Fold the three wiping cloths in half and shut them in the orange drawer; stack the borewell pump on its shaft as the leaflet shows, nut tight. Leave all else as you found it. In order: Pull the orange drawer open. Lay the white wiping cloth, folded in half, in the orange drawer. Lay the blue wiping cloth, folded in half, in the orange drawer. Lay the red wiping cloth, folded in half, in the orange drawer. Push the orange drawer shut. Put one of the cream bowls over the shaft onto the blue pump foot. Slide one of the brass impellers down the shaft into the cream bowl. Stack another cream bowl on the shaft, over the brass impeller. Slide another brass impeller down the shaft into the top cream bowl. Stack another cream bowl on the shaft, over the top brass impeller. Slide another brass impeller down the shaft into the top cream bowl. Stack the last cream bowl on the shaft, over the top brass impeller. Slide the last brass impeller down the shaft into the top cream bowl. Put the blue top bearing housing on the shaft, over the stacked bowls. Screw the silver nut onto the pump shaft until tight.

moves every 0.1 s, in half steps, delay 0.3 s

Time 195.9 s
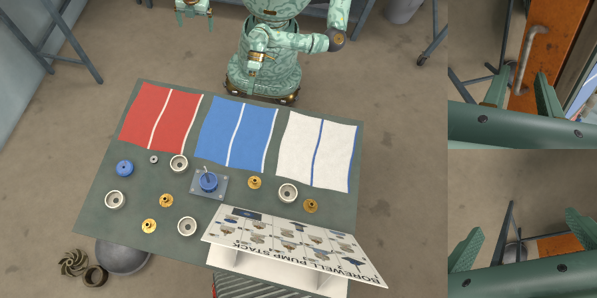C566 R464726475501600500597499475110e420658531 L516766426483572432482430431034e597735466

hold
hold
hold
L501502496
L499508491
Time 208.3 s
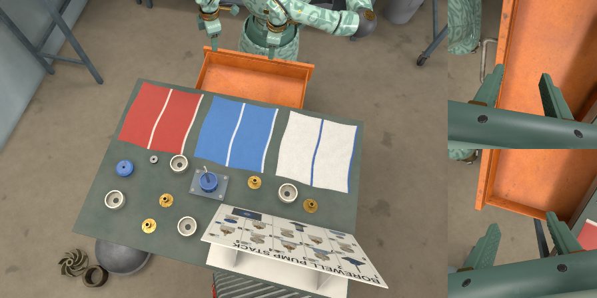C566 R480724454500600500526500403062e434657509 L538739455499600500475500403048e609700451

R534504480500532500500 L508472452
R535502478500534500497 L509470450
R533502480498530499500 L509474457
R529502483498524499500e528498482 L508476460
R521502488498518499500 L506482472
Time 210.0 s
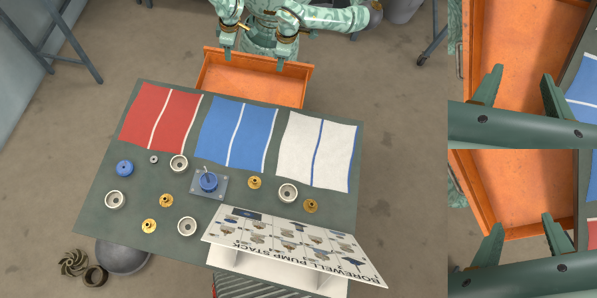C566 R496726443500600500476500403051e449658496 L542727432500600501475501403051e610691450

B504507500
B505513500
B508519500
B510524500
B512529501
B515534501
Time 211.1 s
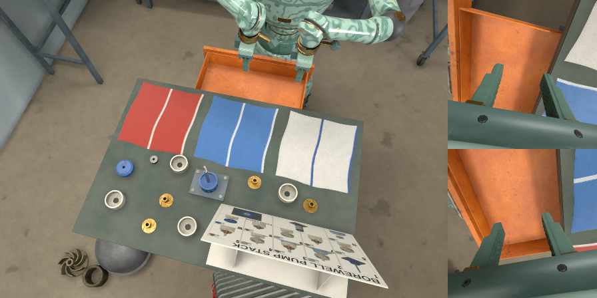C566 R514726430500600500476500403051e467658483 L560727418500600501475501403051e627691437

B519545501
B518544501
B518541500
B516538500
B514535501
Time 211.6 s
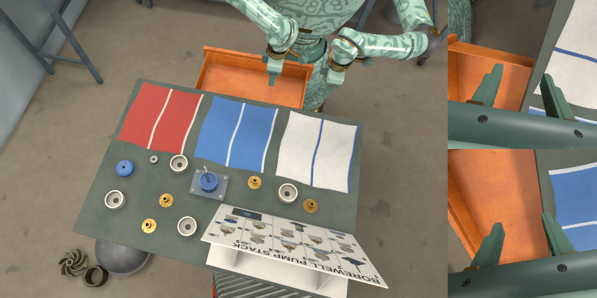C566 R536726414500600500476500403051e488658466 L582727402500600501476501403051e649691421

B513530501
B511525501
B508519500
B505513500
B503507500
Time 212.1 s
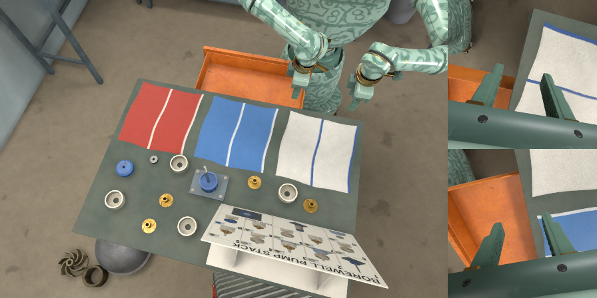C566 R554726400500600500477500403051e506658453 L600727389500600501476501403051e667691408

hold
hold
hold
hold
hold
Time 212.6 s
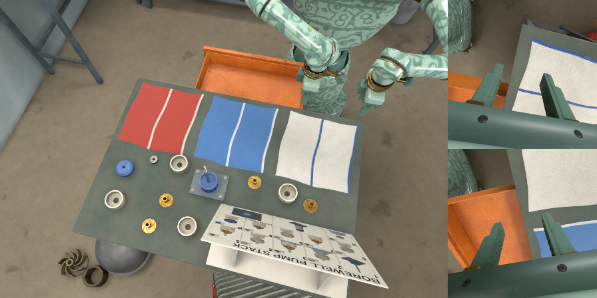C566 R559726396500600500477500403051e512658449 L605727385500600501476501403051e672691404

hold
hold
B503499500
B507497500
B510496499
B511496499
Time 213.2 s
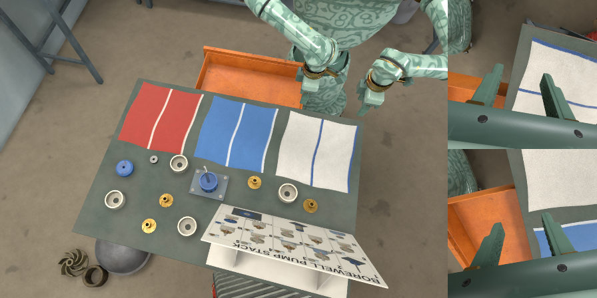C566 R559726396500600500477500403051e511658449 L605727385500600501476501403051e672691404

B509496499
B505498500
hold
hold
hold
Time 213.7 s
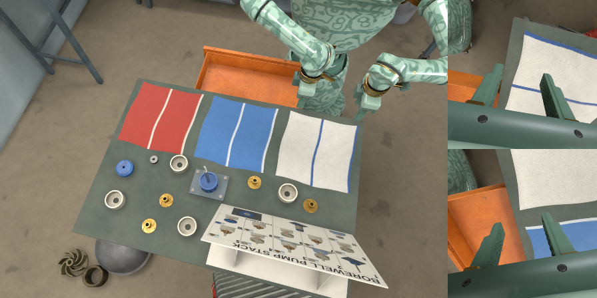C566 R555726392500600500476500403051e508658445 L602727381500600501476501403051e669691400

hold
R498504493 L498504493
R496508482 L496508482
R492516468 L491516465
R489524454 L488522451
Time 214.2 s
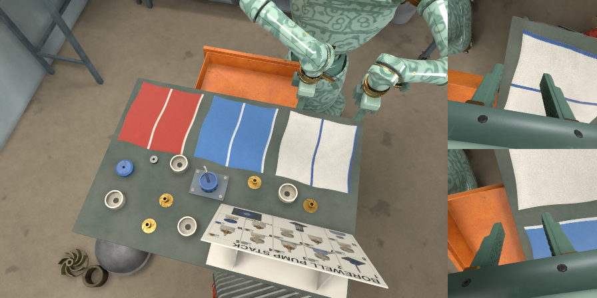C566 R555726392500600500476500403051e508658445 L601727381500600501476501403051e669691399

R485532440 L484530437
R483536433 L481532428497500501500
R482538432 L481536428
R484538437499500497500 L483536433
R487536447 L487538447
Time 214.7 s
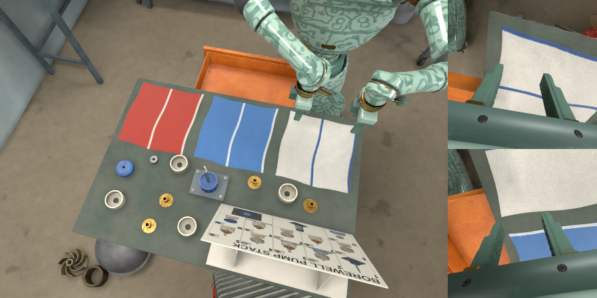C566 R553732381500600501476500403051e513663440 L599732369500600501476501403051e662695399

R489536458 L489536458496500501500
R495532473 L493532472
R497526484 L497528484
R498516493 L498520493
R499510497 L499512496
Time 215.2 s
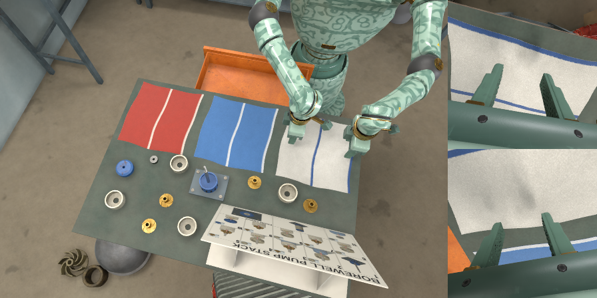C566 R548742366501600501476501403051e524675432 L595743353500600502475502403051e647699402

R501504498 L499504497
hold
hold
hold
hold
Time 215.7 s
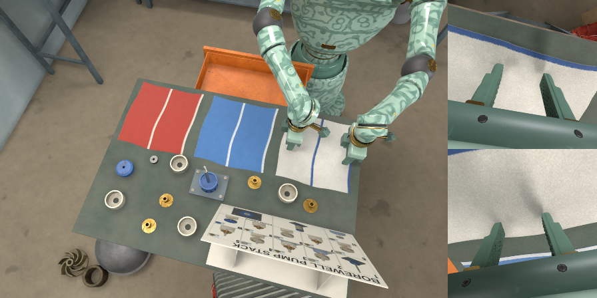C566 R547747363500600500476500403051e527679431 L594748351500600500475501403051e644701403

hold
R499496502 L501498503
hold
R501498503 L499498502
L499498502
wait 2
R499502502 L501502503
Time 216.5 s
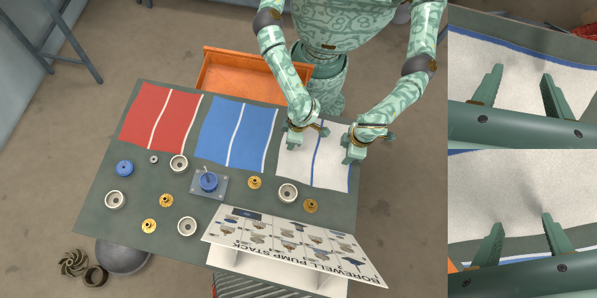C566 R548747363500600500476500403051e527679431 L594748351500600500475500403051e644701403

R499506502 L501504503
R498510499 L501508504
R498512499 L501512504
R499512502 L501514504
R499510502 L501510503
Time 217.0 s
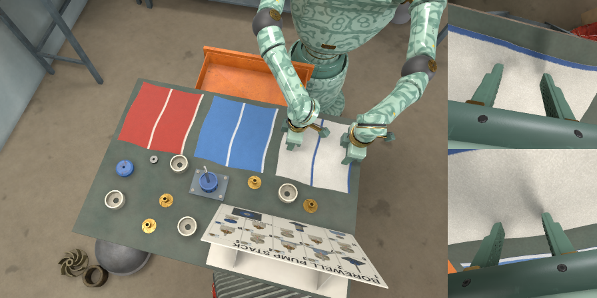C566 R547748363500600500476500403051e526679431 L594749351500600500475500403051e644701403

R500506500 L502506501
R500504500500502500500 L502506501
L499504502
R499502502
L499502502500500500497
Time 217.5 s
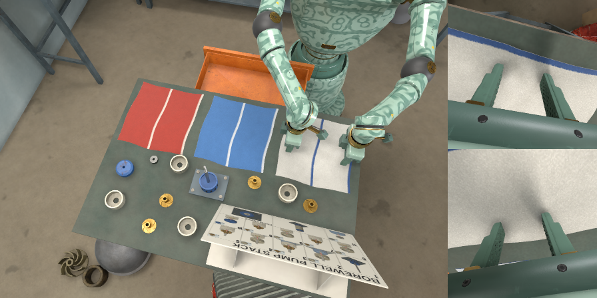C566 R547751363500600500476500403051e527681431 L594752352500600500476500403051e645703403

R499502502500500500497
R499502502500500500509
hold
hold
hold
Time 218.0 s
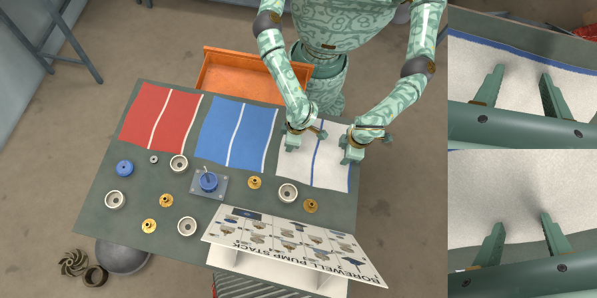C566 R547751363500600500476500403049e527682431 L594752352500600500475500403048e645704403

R499502502500500500493 L500500500500500500495
hold
hold
hold
R502502501502500501493 L499500502500500500493
hold
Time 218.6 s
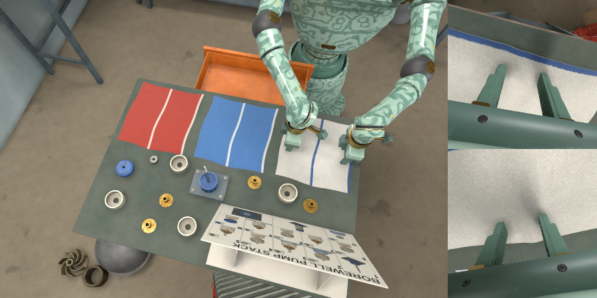C566 R547751363500600499476499403044e526681431 L594752352500600500475500403043e645704403

R501502503500500500497
hold
hold
hold
hold
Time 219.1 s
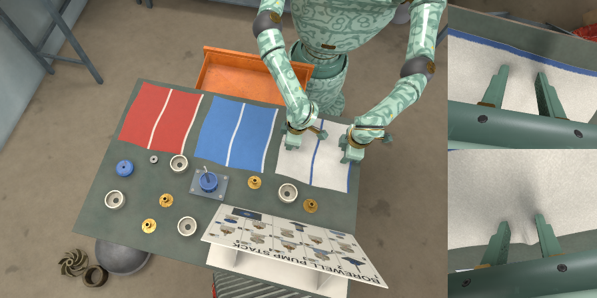C566 R547751363500600500476499403034e527681431 L594752352500600500475500403036e645704403

hold
R501502503501500498503
hold
R500502500500500500497
hold
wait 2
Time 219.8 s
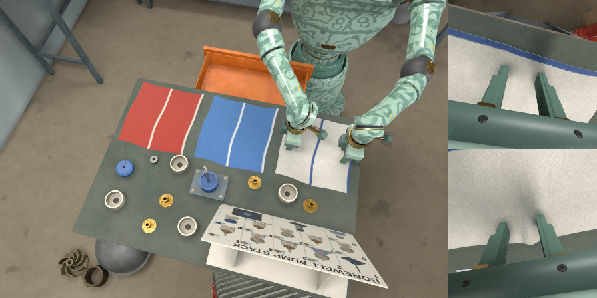C566 R547751363500600500475500403037e526681431 L594752352500600500475500403036e645704403

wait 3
R501502503501498498503
hold
R500502500500500500500
R500502500500500500497
hold
hold
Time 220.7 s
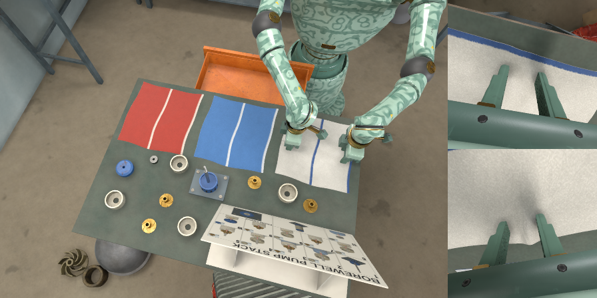C566 R547751363500600500476500403037e526681431 L594752352500600500475500403036e645704403

hold
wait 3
R501502503502500501503
hold
hold
R500502500500500500497
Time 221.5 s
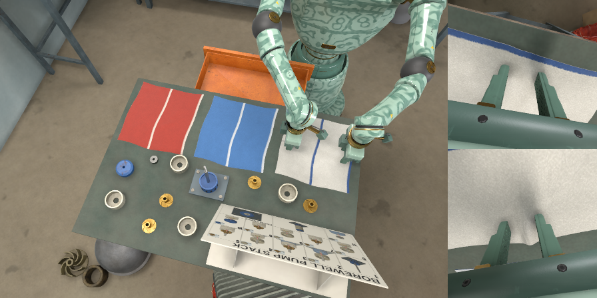C566 R547751363500600500476500403034e526682431 L594752352500600500475500403036e645704403

hold
hold
hold
hold
hold
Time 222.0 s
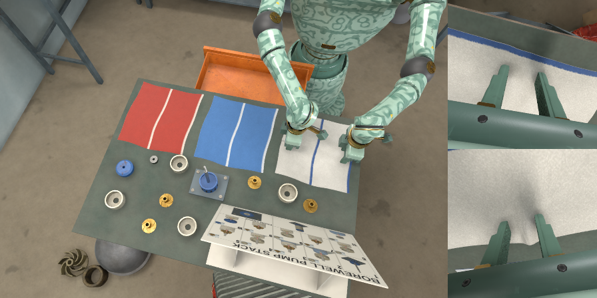C566 R547751363500600500476500403034e527682431 L594752352500600500475500403036e645704403

hold
R501502503500500500503
hold
hold
R500502500501500498497
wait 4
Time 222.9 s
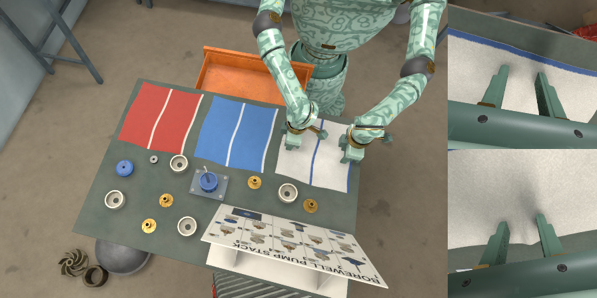C566 R547751363500600500476500403034e526682431 L594752352500600500475500403036e645704403

hold
R501502503500500500503
hold
R500502500
R500502500500500500497
R500502500500500500493 L500500500500500500493
hold
R500502500500500500497
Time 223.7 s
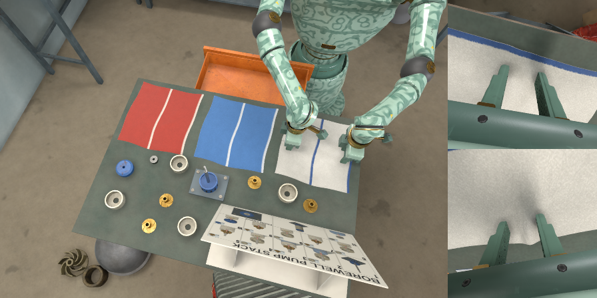C566 R547751363500600500476500403037e526681431 L594752352500600500475500403036e645704403

hold
hold
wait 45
R501502503501500498495 L500502500500500500493
hold
R500502500500500500497
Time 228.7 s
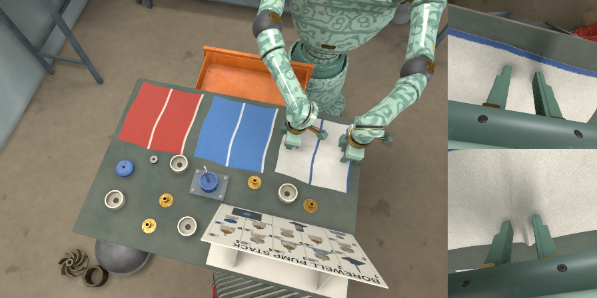C566 R547751363500600500476500403027e526682431 L594752352500600500475501403029e644704403

L500500500499500502497
hold
hold
hold
R501502503500500500495 L501502503500500500495
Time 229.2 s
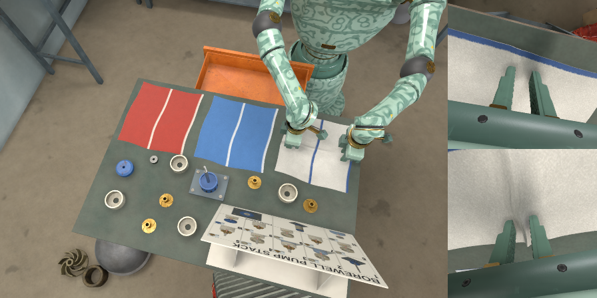C566 R547751363500600500475500403020e526682431 L594752352500600500475500403020e645704403

hold
hold
L500500500
hold
hold
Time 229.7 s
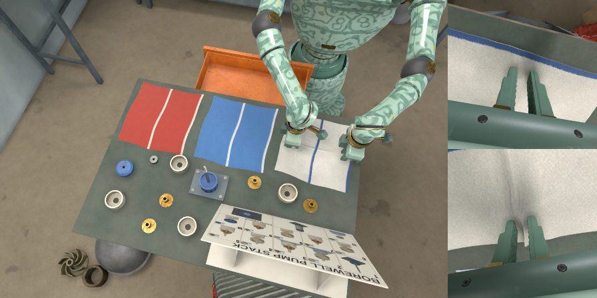C566 R547751363500600499475499403016e526681431 L594752352500600500475500403015e645704403

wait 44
R501502503502498501494 L499500502500500500494
hold
hold
R499502502501500498497
L500502500500500500497
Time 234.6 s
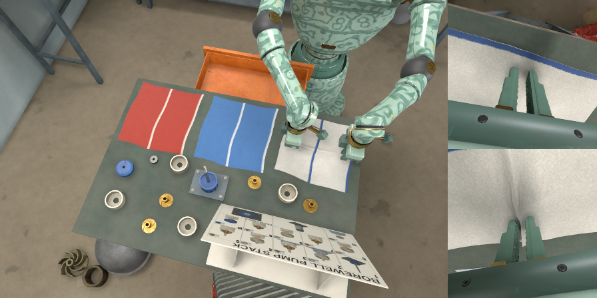C566 R547751363500600500476500403009e526681431 L594752352500600500475500403008e645704403

R500502500500500500505
L502500501500500500508
hold
hold
hold
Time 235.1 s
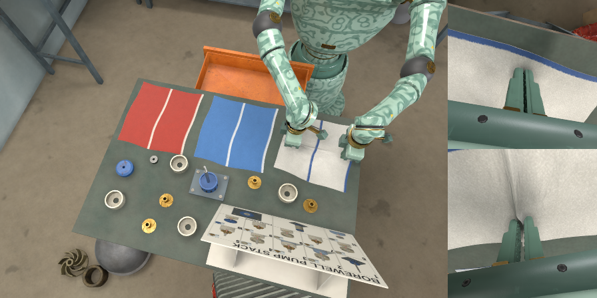C566 R547751363500600500476500403007e527682431 L594752352500600500475500403003e645704403

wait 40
R501502503500500500495 L500502500498500499495
hold
hold
hold
hold
hold
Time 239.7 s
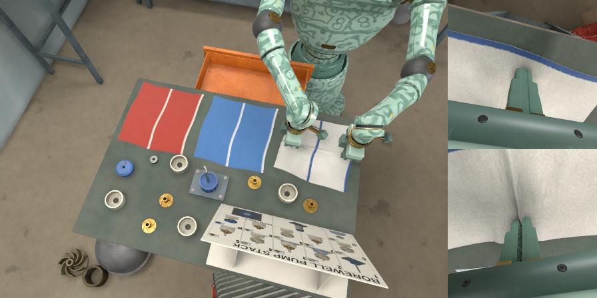C566 R547751363500600500476500403003e526682431 L594752352500600500475500403000e645704403

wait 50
L500498500
L500496500500500500507
L500492500
L499490502500500500521
L499490502
L500490500500500500523
hold
hold
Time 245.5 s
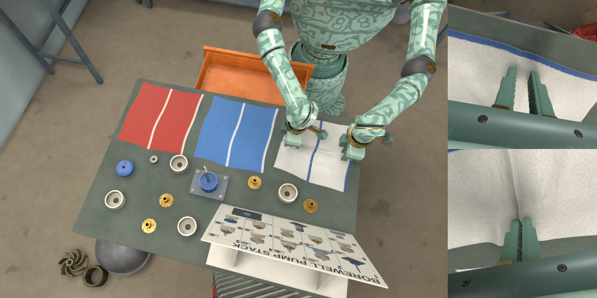C566 R547751363500600500476500403003e526681431 L594751352500600500475500403021e645703403

hold
L500500500500500500514
L500502500
L500504500500500500504
L499506502
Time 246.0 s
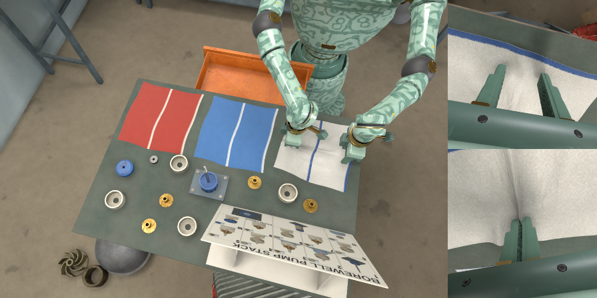C566 R547751363500600500476500403003e526681431 L594750352500600500475500403044e645703403

L499508502
L500508500
L500506500
L499504502
L501504503
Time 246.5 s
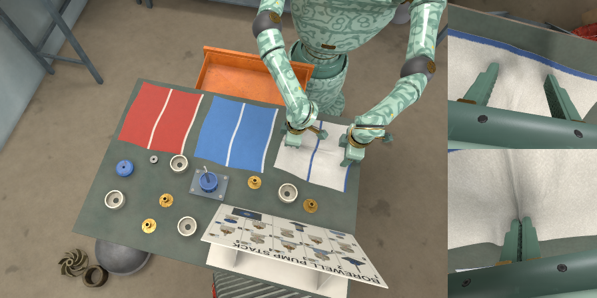C566 R547751363500600500476500403003e526681431 L594751351500600500475500403062e645703403

hold
L500504500
hold
hold
L500504500500500500494
hold
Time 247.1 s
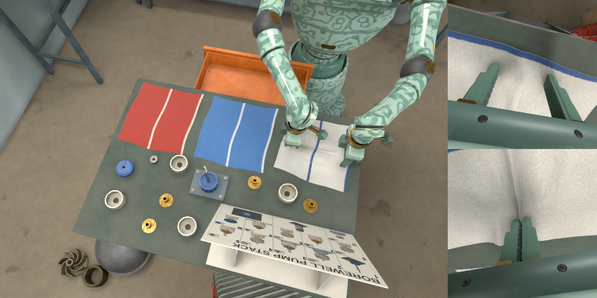C566 R547751363500600500476500403003e526681431 L594752351500600500475500403062e644704403

hold
hold
L502504501500500500494
hold
L500504500500498500497
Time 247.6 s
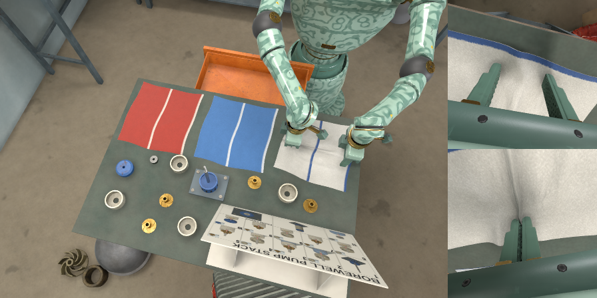C566 R547751363500600500476500403003e526682431 L594752351500600500475500403056e644703403

L500504500500498500493
hold
L501504503500500500493
hold
L502504501500500500497
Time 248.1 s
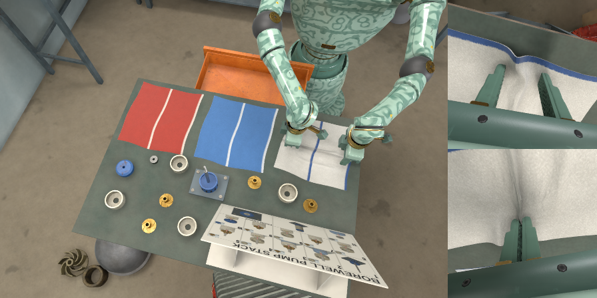C566 R547751363500600500476500403003e526682431 L594752351500600500476500403045e644703403

L502504501500500500494
hold
L500504500500500500493
hold
hold
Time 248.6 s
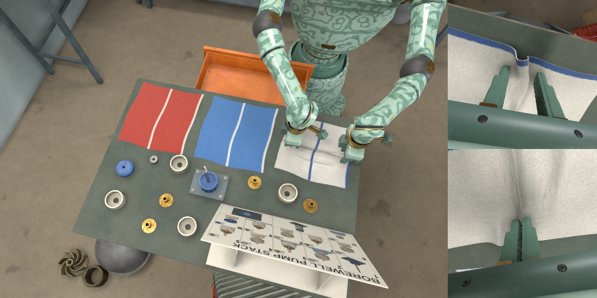C566 R547751363500600500476500403003e526682431 L594752352500600500476500403033e644704403

L502504501500500500493
hold
hold
L500504500500500500493
hold
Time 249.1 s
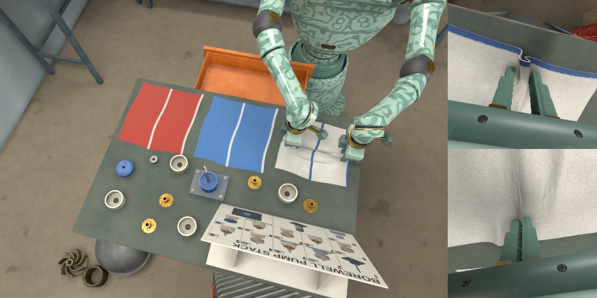C566 R547751363500600500476500403003e526682431 L594752351500600500476500403021e644704403

hold
L502504501500500500495
hold
hold
L501504503500500500494
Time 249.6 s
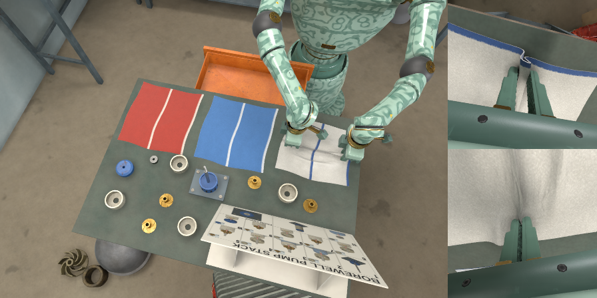C566 R547751363500600500476500403003e526682431 L594752351501600500475500403011e644704403

L501504503500500500494
L502504501500500500495
L502504501502500501495
L502504501502500501495
hold
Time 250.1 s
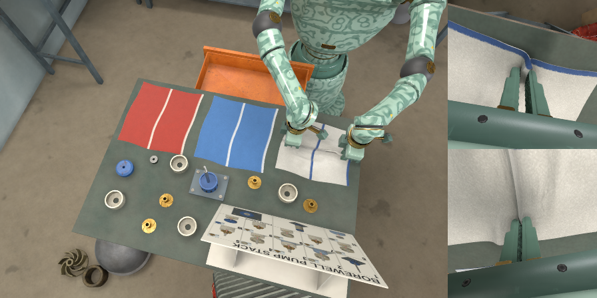C566 R547751363500600500476500403003e526681431 L594752351500600500475500403009e645704403

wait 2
R500500500
R500498500 L502502501
R500496500 L502498501
R502492501 L501494503
R501486503 L501490503
R499482502 L502484501
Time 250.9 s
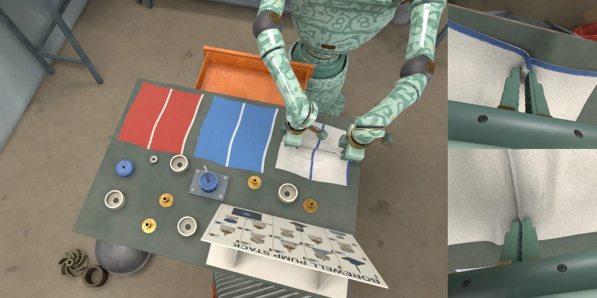C566 R547751363500600500476500403002e527682431 L594752351500600500475500403009e644704403

R499476502 L501474503
R501470504 L501468504
R501464504 L501464504
R501460504 L501460504
R500458506 L502458507
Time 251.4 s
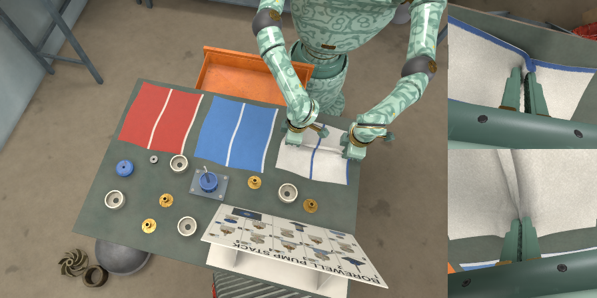C566 R547747363500600500476500403002e526679431 L594748352500600500475500403007e645702402

R500458506 L502458507
R502458507 L502458505
R502458507 L502458507
R501460509 L502458511
R504462514 L504462514
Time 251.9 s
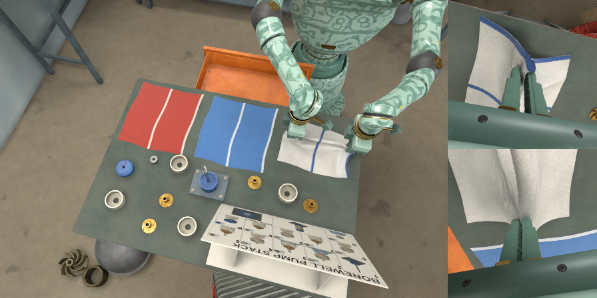C566 R547737364500600500476500403002e525673433 L594737353500600500475500403007e646697401

R504462518 L506464519
R504464525 L507466524
R505466527 L507468528
R505470527 L507468528
R506472525 L508472524
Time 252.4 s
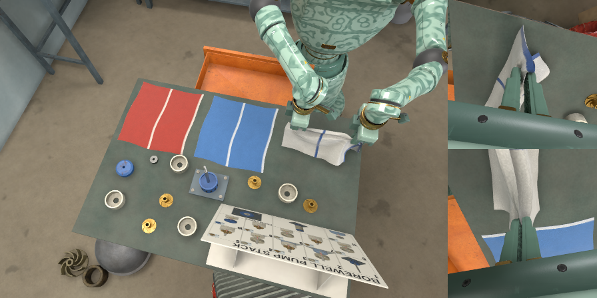C566 R548726367500600500476500403002e523666435 L595727356500600500475500403007e649691400

R505476521 L505476521
R503482516 L503484516
R500488511 L503490510
L502494505
R501498503
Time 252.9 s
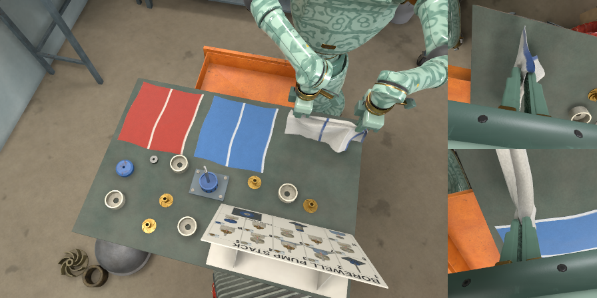C566 R550718374501600500476500403002e519659439 L597719362500600500475500403007e655687400

hold
hold
R499498502499500502500
hold
hold
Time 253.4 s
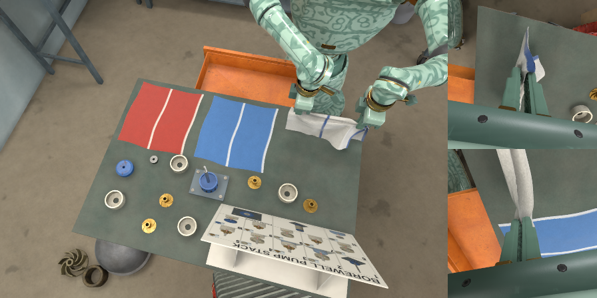C566 R550717375501600500476500403002e518658440 L597718363500600500475500403007e655686399

R500500500
hold
hold
hold
hold
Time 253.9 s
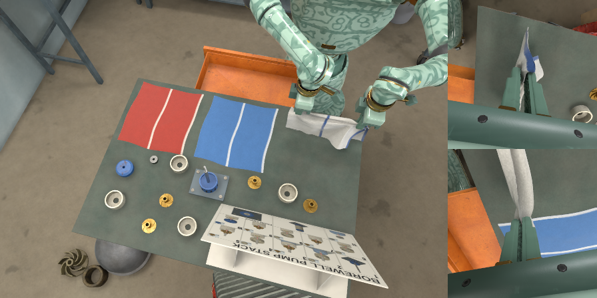C566 R550717375500600500476500403002e518658440 L597718363500600500475500403007e655686399

hold
hold
hold
hold
hold
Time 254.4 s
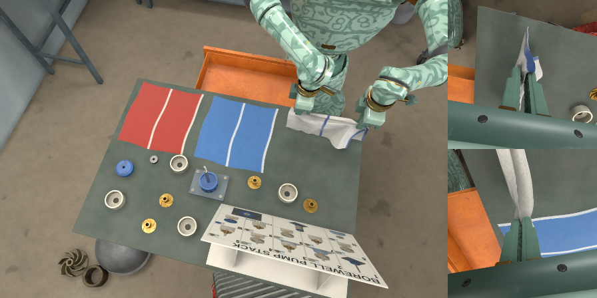C566 R550717375500600500476500403002e518658440 L597718363500600500475500403007e655686399

hold
hold
hold
hold
hold
hold
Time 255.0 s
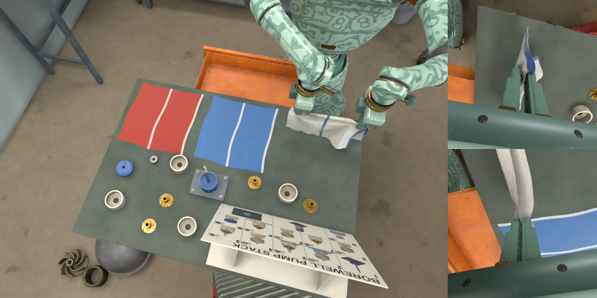C566 R550717375500600500476500403002e518658440 L597718363500600500475500403007e655686399

R497498509 L497498508
R491498518 L491498518
R483498530 L485498531
R477498541 L480498539
R471498551 L476498551
R469498559 L471500558
R466498560 L469500559
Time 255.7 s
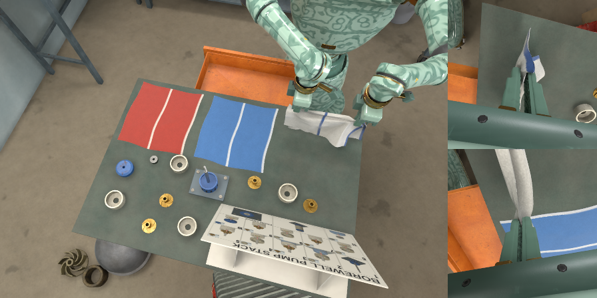C566 R548717378500600500476500403002e514657442 L595718367500600500475500403007e656685399

R464500559 L466498560503498499500
R460500558 L463500557
R457502555 L460502554
R453502549 L457504550
R451504544 L452504545
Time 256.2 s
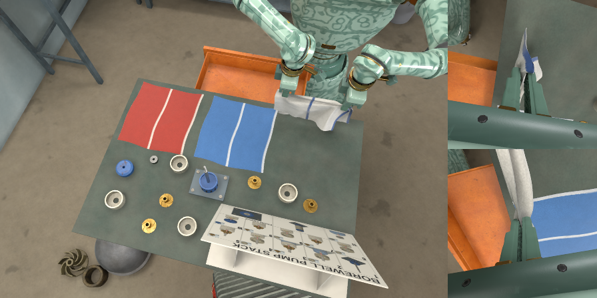C566 R540717393501600499476499403002e499655453 L587718382500600500476500403007e654683400

R447506543 L449504543e452504511
R445506542 L447506543
R445506542 L447508543
R447506543 L447506541
R451510538 L451510538
